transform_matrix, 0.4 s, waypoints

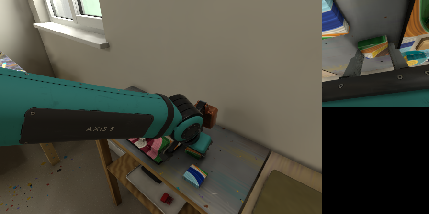R 676 -173 17, 51 -3 -86, 7 100 0, 52. Camera 282 -316 448, 68 49 -55, 58 -81 0
matrix: -0.859 0.069 0.507 0.676 0.060 0.998 -0.034 -0.173 -0.508 0.001 -0.861 0.017; gripper: 0.052

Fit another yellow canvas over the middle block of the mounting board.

matrix: -0.859 0.057 0.508 0.676 0.050 0.998 -0.029 -0.172 -0.509 0.000 -0.861 0.028; gripper: 0.043
